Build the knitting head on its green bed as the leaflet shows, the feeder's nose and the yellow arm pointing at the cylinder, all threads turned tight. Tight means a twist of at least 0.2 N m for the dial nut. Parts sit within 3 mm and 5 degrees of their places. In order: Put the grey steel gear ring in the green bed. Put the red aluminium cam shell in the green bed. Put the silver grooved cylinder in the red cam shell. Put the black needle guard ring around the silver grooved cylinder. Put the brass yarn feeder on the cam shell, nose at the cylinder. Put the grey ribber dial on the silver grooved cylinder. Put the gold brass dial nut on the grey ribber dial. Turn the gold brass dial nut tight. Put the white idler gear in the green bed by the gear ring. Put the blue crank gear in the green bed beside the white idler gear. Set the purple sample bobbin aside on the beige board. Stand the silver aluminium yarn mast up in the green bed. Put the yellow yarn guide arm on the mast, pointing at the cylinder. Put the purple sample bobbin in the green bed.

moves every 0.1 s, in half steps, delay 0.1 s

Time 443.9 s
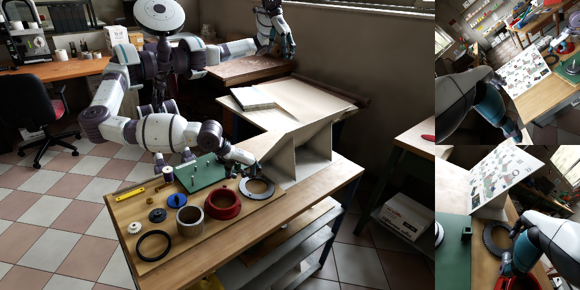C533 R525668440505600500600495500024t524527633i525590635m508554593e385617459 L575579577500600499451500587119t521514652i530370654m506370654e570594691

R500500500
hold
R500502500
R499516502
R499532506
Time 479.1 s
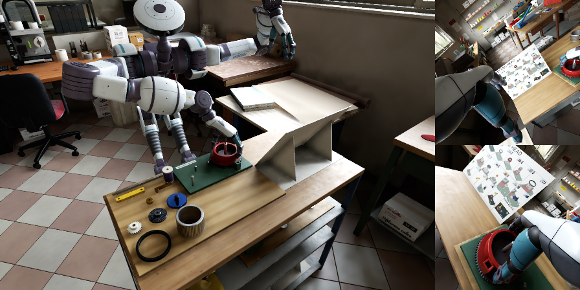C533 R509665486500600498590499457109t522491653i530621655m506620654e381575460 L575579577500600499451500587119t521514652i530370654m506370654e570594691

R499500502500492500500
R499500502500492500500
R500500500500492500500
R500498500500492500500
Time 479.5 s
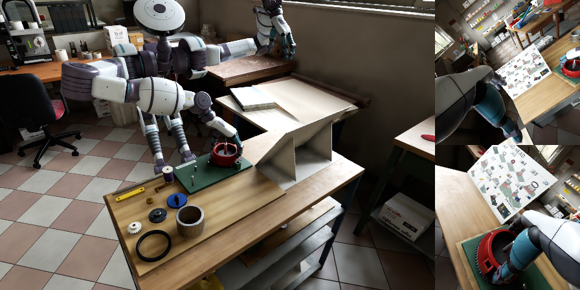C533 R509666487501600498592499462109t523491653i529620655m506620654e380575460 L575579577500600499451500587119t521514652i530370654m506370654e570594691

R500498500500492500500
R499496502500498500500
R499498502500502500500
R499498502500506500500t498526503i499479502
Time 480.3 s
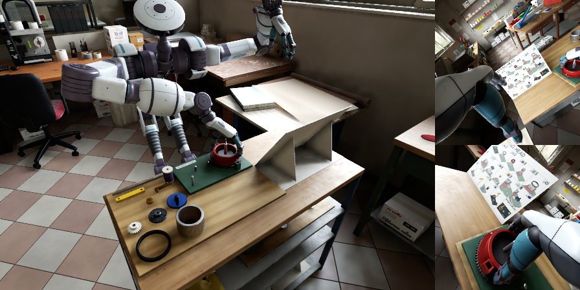C533 R509666487501600498592499460109t520491653i530620655m506620654e380576460 L575579577500600499451500587119t521514652i530370654m506370654e570594691

R500498500500508500500
R500498500500508500500
R500498500499508502500
R500500500499508502500
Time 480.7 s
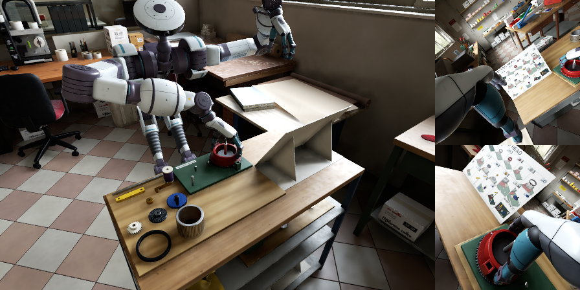C533 R509666487501600499589499455109t520491653i530620655m506620654e381577460 L575579577500600500451500587119t521514652i530370654m506370654e570594691

R500498500500508500500t502526503
R498498499500508500500
R498498499499508502500
R500500500499508502500
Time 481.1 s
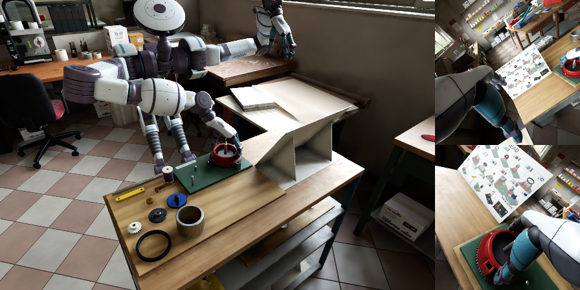C533 R509666487501600498587498451109t520491652i530620655m506620655e382577460 L575579577500600500451500587119t521514652i530370654m506370654e570594691

R500498500499508502500
R500498500502508501500t503527504
R500498500502508501500
R500498500500508500500
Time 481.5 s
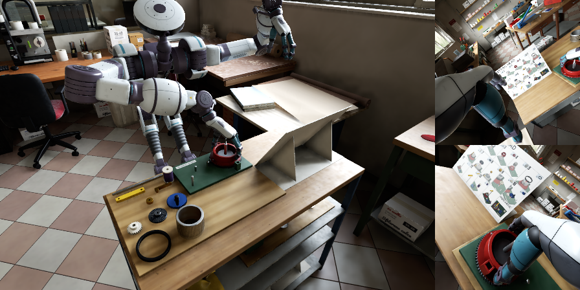C533 R509666487501600499585498447109t521490652i530619655m506620655e382578460 L575579577500600499451500587119t521514652i530370654m506370654e570594691

R500500500499508502500
R500500500499504502500
R500498500499498502500
R500498500500494500500
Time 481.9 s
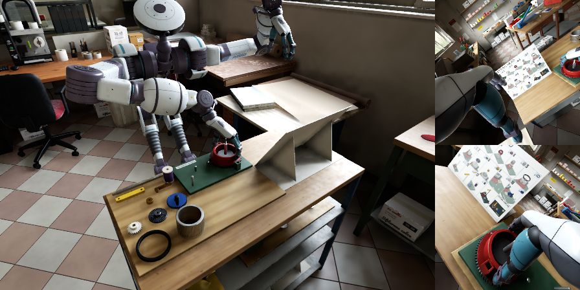C533 R509666486500600498584499445109t522490653i530620655m506619655e383578460 L575579577500600499451500587119t521514652i530370654m506370654e570594691

R500498500500494500500
R499498502500494500500
R500498500500494500500
R500500500500492500500
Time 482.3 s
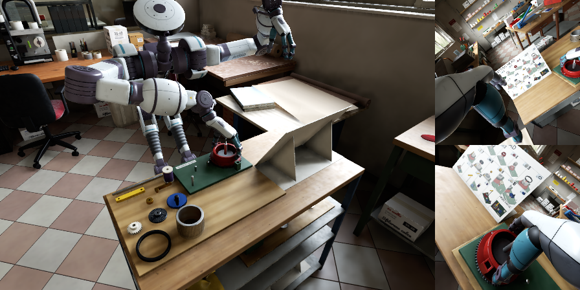C533 R509666486501600498586499449109t524490653i529619655m506619655e382578460 L575579577500600499451500587119t521514652i530370654m506370654e570594691

R499498502500492500500
R499498502500492500500t498527503m501489500
R500498500500492500500
hold
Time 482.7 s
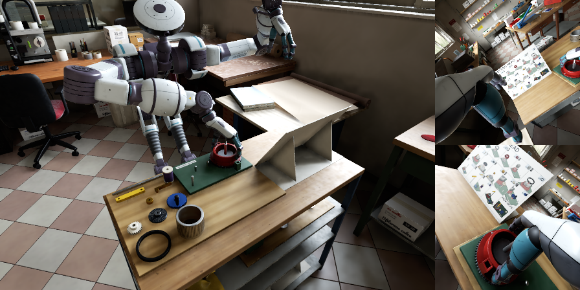C533 R509666486501600498588499453109t524490653i529620655m505619655e381578460 L575579577500600499451500587119t521514652i530370654m506370654e570594691

hold
R499498502500496500500t497527503m502489500
R499498502500492500500
hold
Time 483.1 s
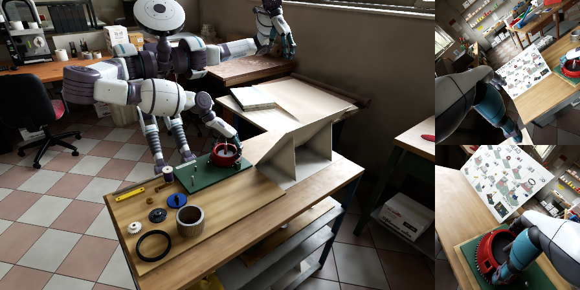C533 R509666487501600498589498455109t524490653i529620655m506619655e380578460 L575579577500600499451500587119t521514652i530370654m506370654e570594691

hold
R500498500t496527503
hold
R500502500t497520503i499485502m501492500
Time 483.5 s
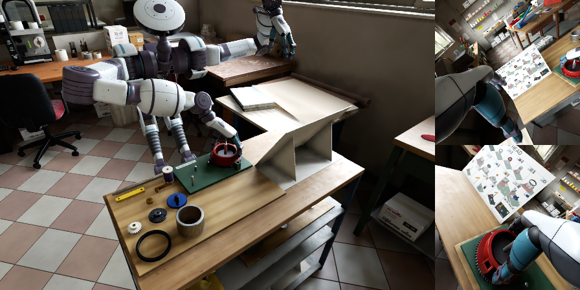C533 R509666487501600498590498456109t523490653i529619655m506619655e380578460 L575579577500600499451500587119t521514652i530370654m506370654e570594691

Rt500507501i500495501m500497500
Rt501500500i500501500m500501500
Rt501500500
Rt501500500i500501500m500501500
Rt500500501m500501500
R500500500t500498500i500501500m500503500
Rt500496499i500506499m500509500
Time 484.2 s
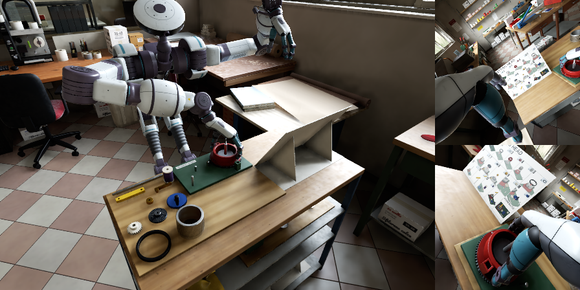C533 R509667487501600498590498457115t523487652i530623655m506622655e380578460 L575579577500600499451500587119t521514652i530370654m506370654e570594691

Rt499494498i500510498m500510499
Rt499496498i500507498
Rt499500500
hold
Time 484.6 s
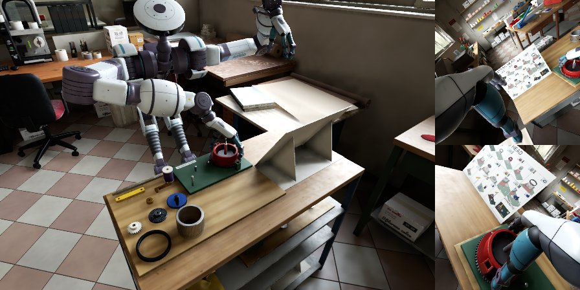C533 R509667487501600498590498457119t522482650i530631653m505632654e380578460 L575579577500600499451500587119t521514652i530370654m506370654e570594691

R500496500
R500478500
R499458502e495468506
R499444502t499501500
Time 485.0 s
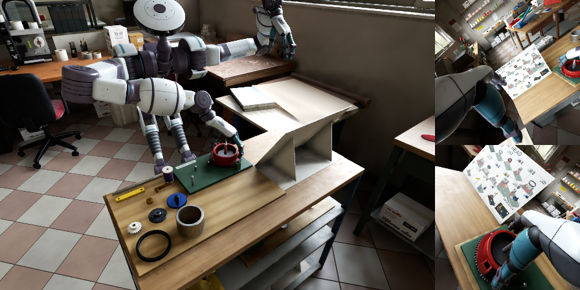C533 R509662487501600498590498457119t522484651i530632653m505632654e380575460 L575579577500600500451500587119t521514652i530370654m506370654e570594691

R499448502
R500466500
hold
hold
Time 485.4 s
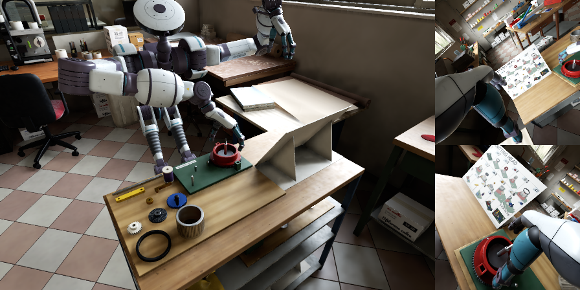C533 R509655487501600498590498457119t521485651i530632653m505632654e378571461 L575579577500600499451500587119t521514652i530370654m506370654e570594691

hold
hold
Ri501500500
Ri502499501m501500500
Rt500501501i503499501m503499501
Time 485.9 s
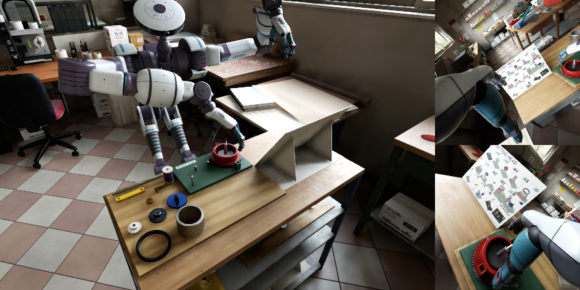C533 R509655487501600498590498457119t521485651i530632653m506632654e378571461 L575579577500600499451500587119t521514652i530370654m506370654e570594691

Ri503498501m503498501
hold
Rm501499500
hold
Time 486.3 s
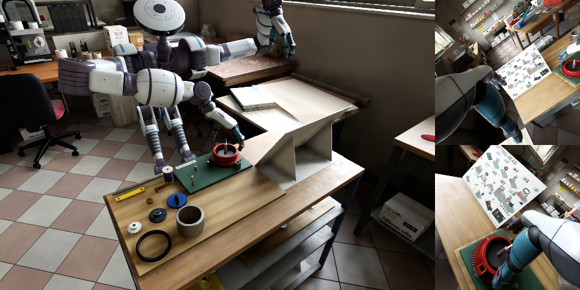C533 R509655487501600498590498457119t521486652i534630654m509630655e378571461 L575579577500600499451500587119t521514652i530370654m506370654e570594691

hold
R497500497t500504501i500498501
R490500473t500506502i500494501m500496500
R481498445i500495501m500495500
R470498413502500501500m500495500e449500501
R463498395t500504501i500505499m500500501e442500502
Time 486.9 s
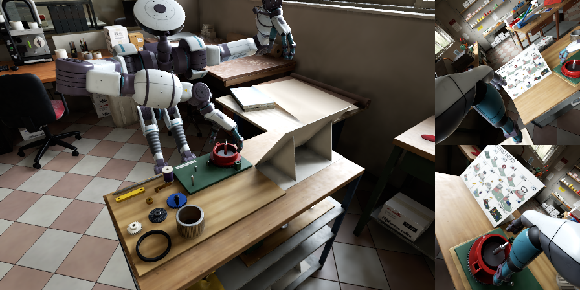C533 R506655480501600498590498457111t522491653i533620657m509626655e372572461 L575579577500600499451500587119t521514652i530370654m506370654e570594691

R461496385t499500500i500507498m500499500e442506502
R460496387t500499500i500506499e444508503
R460498387t500503501i500503499m500497500
R462498386t500509502i500498500m500495500
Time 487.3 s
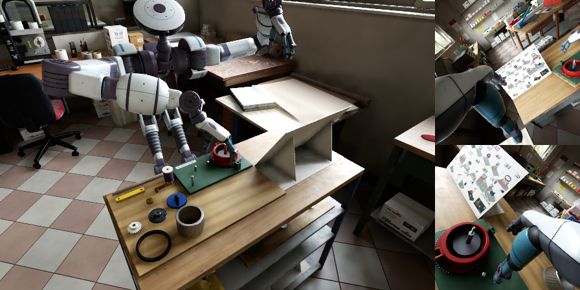C533 R498655457501600499590499457112t521492654i533625655m509624655e361573462 L575579577500600499451500587119t521514652i530370654m506370654e570594691

R462498386499502502500t500499500i500501500m500500499e466512502
R461498385t500497499i500501500m500501500e475510502
R460496387t500494498i500500499m500503500e478514501
R460496387500500500500e483520499
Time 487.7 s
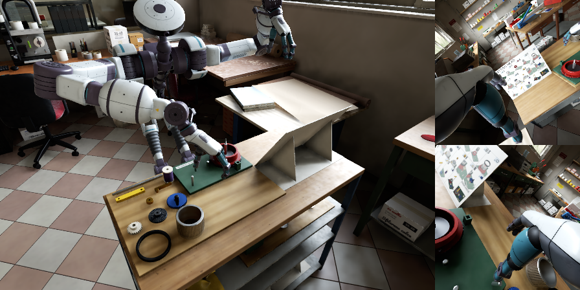C533 R490654433500600499590500456110t521494654i533626655m509624654e355576462 L575579577500600499451501587119t521514652i530370654m506370654e570594691

R460498387e490520498
R462500386e497522497
R462496386500502500500e503526495
R463498390e507526494
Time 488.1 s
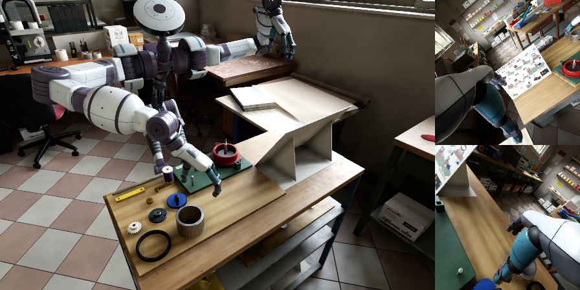C533 R482653410500600500590500457112t521491653i533624654m509624655e354581461 L575579577500600499451501587119t521514652i530370654m506370654e570594691

R467496405e511520494
R474502428e514516493
R486500458
R496498485
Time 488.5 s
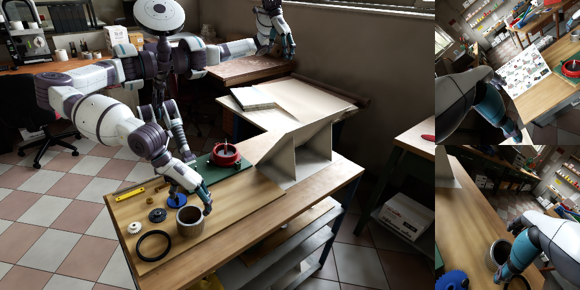C533 R476653392500600501590501456112t521491653i533624654m509624655e356585460 L575579577500600500451500587119t521514652i530370654m506370654e570594691

hold
hold
hold
hold
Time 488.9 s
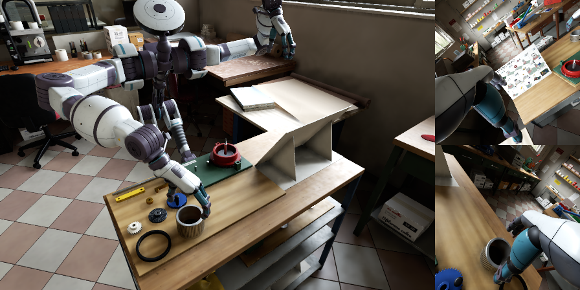C533 R476653392500600500590500456112t521491653i533624654m509624655e356584460 L575579577500600499451500587119t521514652i530370654m506370654e570594691

R503518497
R506536496
R506554496
R504556495
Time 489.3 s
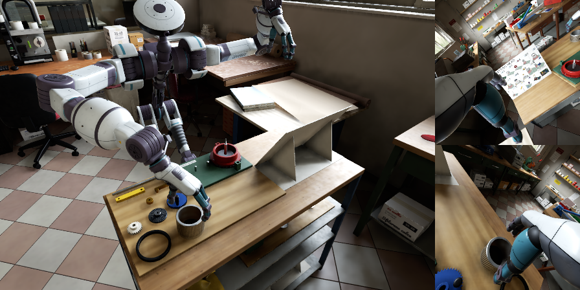C533 R477658391500600500590500456112t521491653i533624654m509624655e357588460 L575579577500600499451500587119t521514652i530370654m506370654e570594691

R502550496
R501534498501500498500e505512498
R500518500
hold
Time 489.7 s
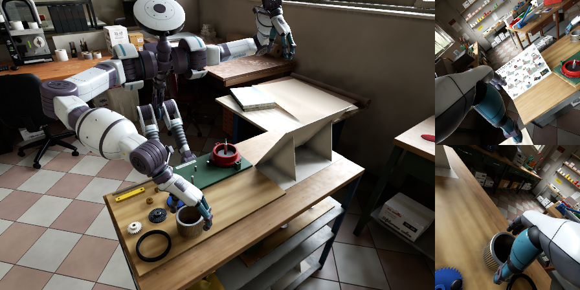C533 R477667391500600500590500456112t521491653i533624654m509624655e358591459 L575579577500600499451500587119t521514652i530370654m506370654e570593691

hold
Rt500503500i500497500m500498500
R500500500t500506500i500494500m500495500
Rt500506500i500494500
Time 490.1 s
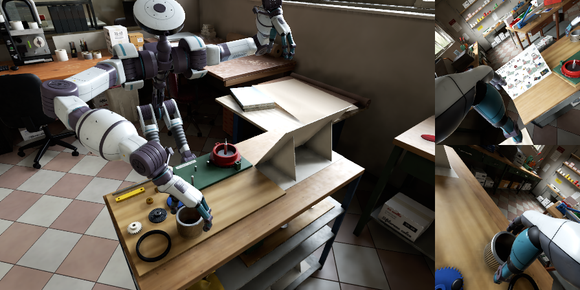C533 R477667391500600500590500456106t521495653i533621654m509622654e358591459 L575579577500600499451500587119t521514652i530370654m506370654e570593691

Rt500506500i500494500m500495500
Rt500506500i500494500m500495500
Rt500506500i500494500m500495500
Rt500501500i500494500m500495500
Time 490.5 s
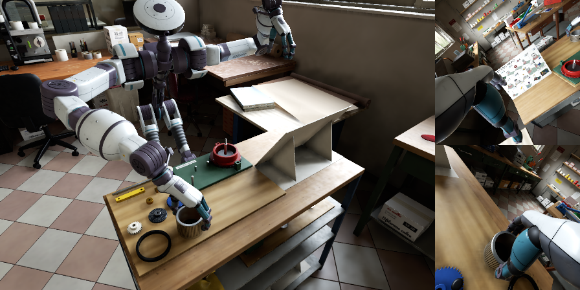C533 R477667391500600500590500456093t522501653i533613654m509616654e358591459 L575579577500600499451500587119t521514652i530370654m506370654e570593691

Ri500494500m500495500
Ri500499500m500495500
Rm500495500
Rm500495500
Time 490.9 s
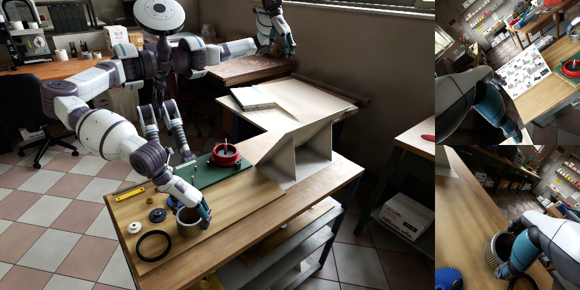C533 R477667391500600500590500456090t522500653i533611654m509609655e358591459 L575579577500600499451500587119t521514652i530370654m506370654e570593691

Rm500495500
Rt500512501i500494501
Rt500523501i500489501m500492499
Rt501532499i499485500m500487498
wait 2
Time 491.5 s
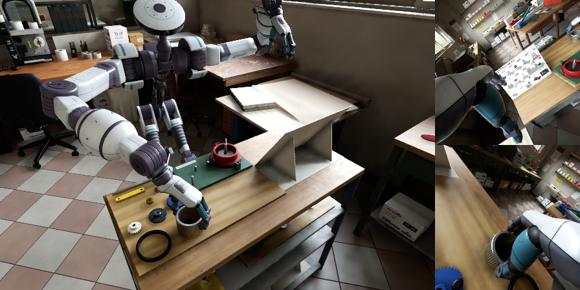C533 R477667391500600500590500456086t522503653i534609655m509608655e358591459 L575579577500600499451500587119t521514652i530370654m506370654e570593691

Rt501529499
hold
R500496500
R500478500
R502452501
R503414503
R506390516e493448506
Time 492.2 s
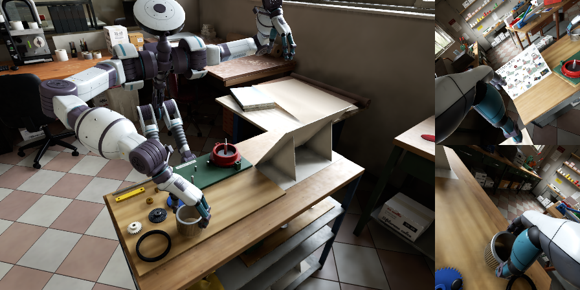C533 R477660391500600500590500456086t522503653i534609655m509608655e357589460 L575580576500600500451500587119t521514652i530370654m506370654e570593691

R514396551e490442508
R527422585e487446509
R534452608e487456509
R539462611e491458509
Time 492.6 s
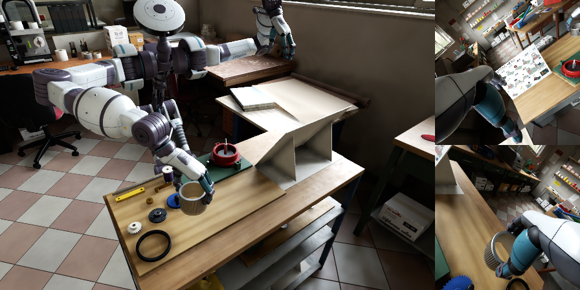C533 R482645405500600500590500456086t521503653i534609655m509608655e354578462 L575579577500600499451500587119t521514652i530370654m506370654e570594691

R538468612e498462508
R538468614e503462508
R535468615e510464507
R538466614e515464507
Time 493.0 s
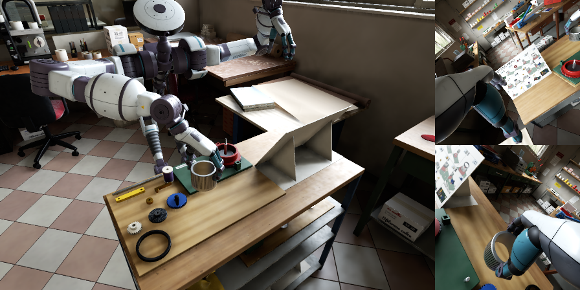C533 R489641428500600500590500456086t521503653i534609655m509608655e354571463 L575579576500600500451500587119t521514652i530370654m506370654e570594691

R538466614e519464507
R536468613e525462507
R536466613e530462507
R536468613e534464507
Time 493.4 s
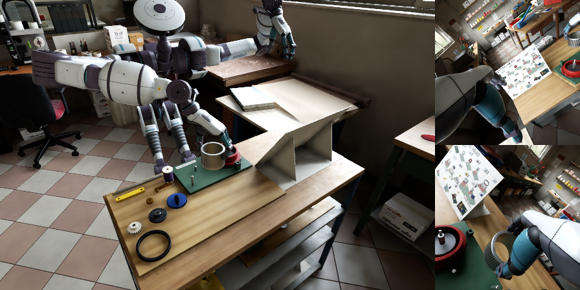C533 R497636450500600500590500456086t521503653i534609655m509608655e359563464 L575579576500600500451500587119t521514652i530370654m506370654e570594691

R538466614e541464508
R538470614e547464508
R537472612e552462511
R534484608t503529499e553470509
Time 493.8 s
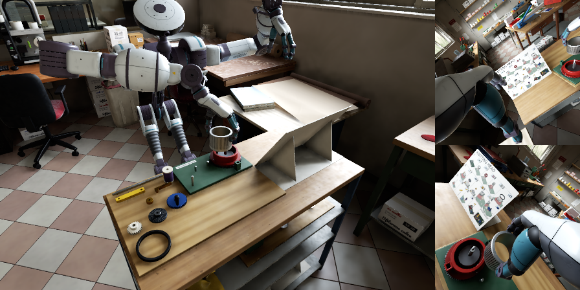C533 R505631473500600500590500456086t521503653i534609655m509608655e368556466 L575579576500600500451500587119t521514652i530370654m506370654e570594691

R527526585502498501500e550494501
R519566555e544520491
R507586523e530534487
R500570504e517536488
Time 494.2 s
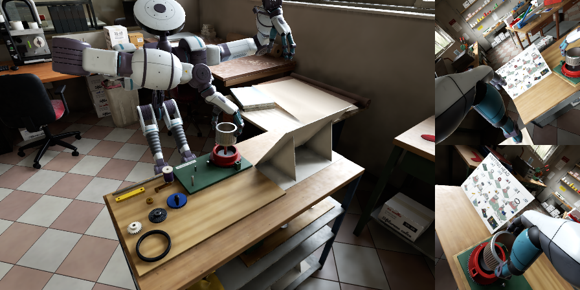C533 R509642486499600500590501456086t523503653i534609655m509608655e377558465 L575580577500600499451500587119t521514652i530370654m506370654e570594691

R497538501e508524493
R497508503e501508498
Rt500529499e499498502
hold
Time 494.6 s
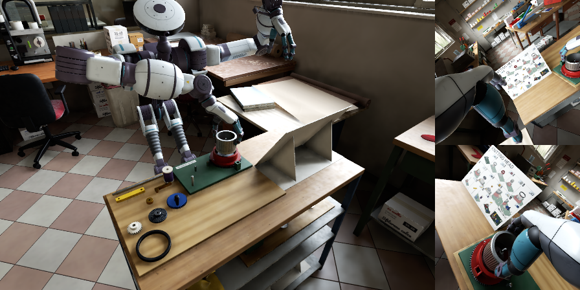C533 R509648486499600501590501456085t523503653i534609655m509608655e378562464 L575580576500600500451500587119t521514652i530370654m506370654e570594691

hold
hold
R498494499
R496498498498500499500
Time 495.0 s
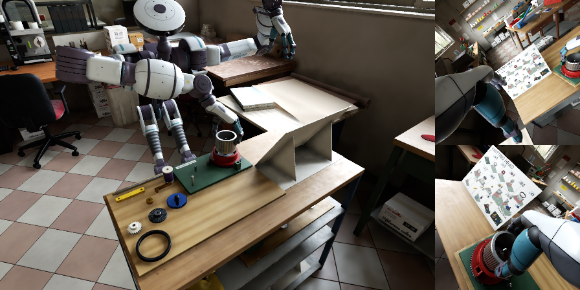C533 R509648486499600501590501456085t522503653i534609655m509608655e378562464 L575580576500600500451500587119t521514652i530370654m506370654e570594691

R496502498
R497504501
R499504502e503504499
R499504502e503504499
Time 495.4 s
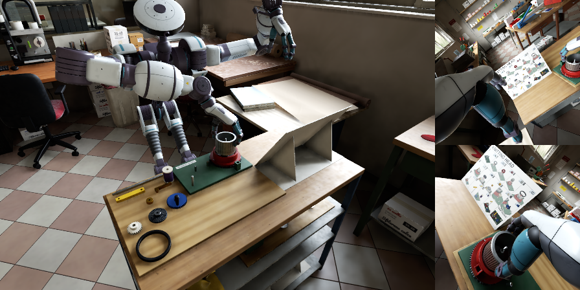C533 R508650486500600500590500456085t522503653i534609655m509608655e378563463 L575579577500600500451500587119t521514652i530370654m506370654e570594691

R500502500e502498501
R499502502e502498501
R499502502e504504500
R499504502e501506498
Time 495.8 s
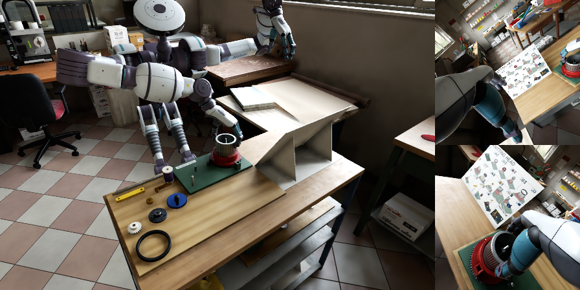C533 R508652486500600500590500456085t522503653i534609655m509608655e379564463 L575579577500600500451500587119t521514652i530370654m506370654e570594691

R500504500e503506499
R499504502e500500500
R499502502t499529499e500500500
R499502502e503506499
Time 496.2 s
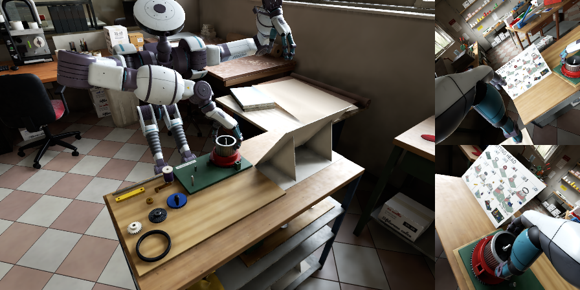C533 R508655486500600500590500456085t522503653i534609655m509608655e379566463 L575580576500600500451500587119t521514652i530370654m506370654e570594691

R499502502e503506499
R497504501e500500500
R497504501e502500501
R500502500e504506500
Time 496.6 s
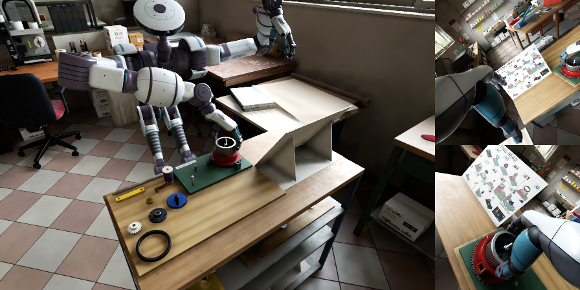C533 R508657486500600500590500456085t521503653i534609655m509608655e379567462 L575580576500600500451500587119t521514652i530370654m506370654e570594691

R499504502e503506499
R499504502e503506499
R499502502e504504500
R499502502e504504500
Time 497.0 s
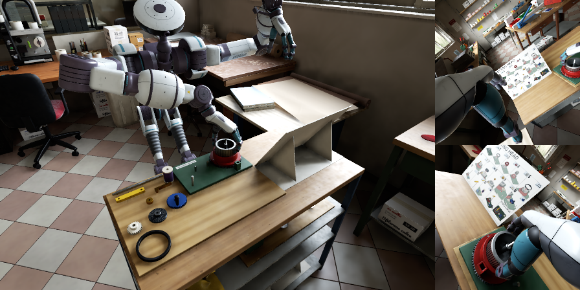C533 R508660486500600500590500456085t521503653i534609655m509608655e380569462 L575579576500600500451500587119t521514652i530370654m506370654e570594691

R499500502t502529499e502500501
R497498501e499496502
R499492502e500502500
Re498502499
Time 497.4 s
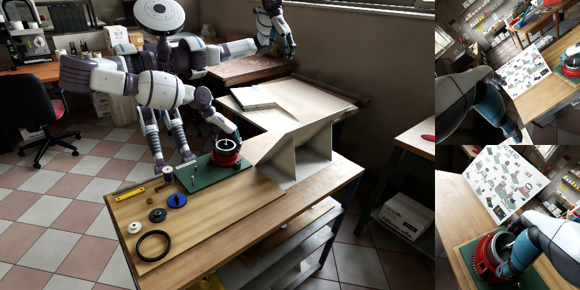C533 R508660486500600500590500456085t521503653i534609655m509608655e380569462 L575579577500600499451500587119t521514652i530370654m506370654e570594691

hold
hold
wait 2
R500500500t501519500i499490500m500491499
Rt500504500i500498500m500498500
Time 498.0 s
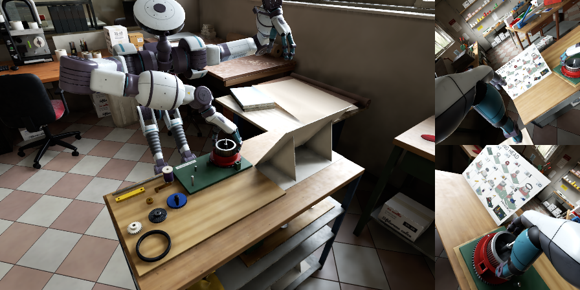C533 R508660486500600500590500456086t521503653i534609655m509608655e380570461 L575579577500600500451500587119t521514652i530370654m506370654e570593691

Rt500499500i500501500m500501500
hold
Ri500501500m500501500
R497500501t500500501i500501500m500501500
Rt500497500i500504500m500504500
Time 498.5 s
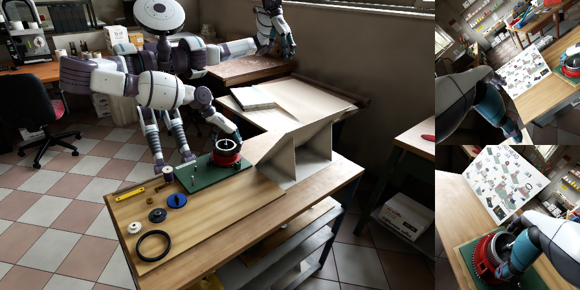C533 R508660486500600500590500456090t521500653i534611655m509610655e380570461 L575579577500600499451500587119t521514652i530370654m506370654e570593691

Rt500495500i500508500m500510500
R500500500t500497500
Ri500503500m500505500
R500494500t500502500m501500500
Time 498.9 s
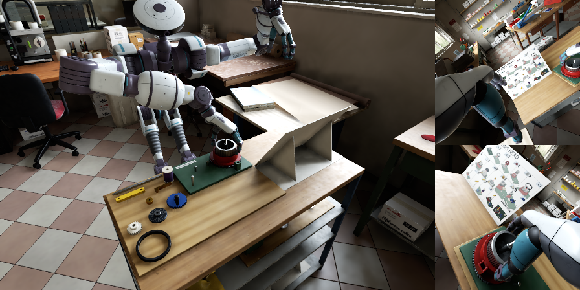C533 R508660486500600500590500456103t521496653i534619655m509619655e380570461 L575579577500600499451500587119t521514652i530370654m506370654e570593691

R500474500m500499500
R500454500t500501500e492470507
R500444500e493464510
R499450502e490468508
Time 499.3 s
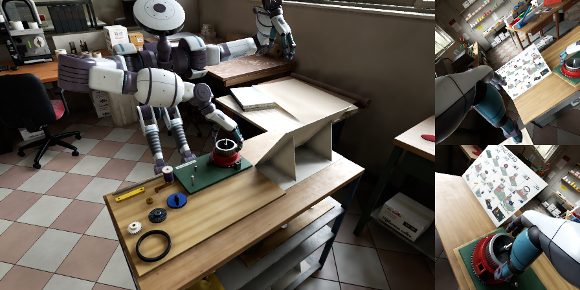C533 R508654486500600500590500456101t521498653i534619655m509619655e378565463 L575579577500600499451500587119t521514652i530370654m506370654e570593691

R500472500e497484505
R500490500e499494502
Re500500500
hold
